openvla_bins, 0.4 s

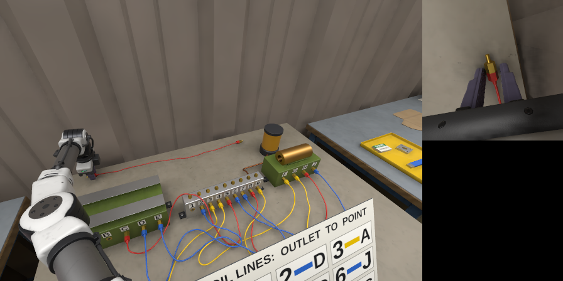R -506 144 818, -18 68 71, -31 -73 61, 23. Base. Camera 630, 0 -79 -61

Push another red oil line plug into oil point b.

128 129 129 128 128 128 0 128 128 128
